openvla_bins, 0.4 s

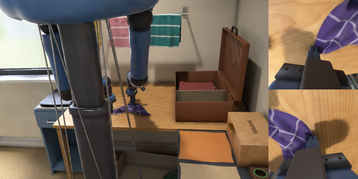R -9 105 1692, 3 93 37, 29 -36 89, 2. L -165 149 1615, 12 90 41, 84 13 -53, 2. Base. Camera 1516, -8 -92 -38

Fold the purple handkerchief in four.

129 110 122 135 124 127 0 125 108 129 133 143 138 1 128 128 128
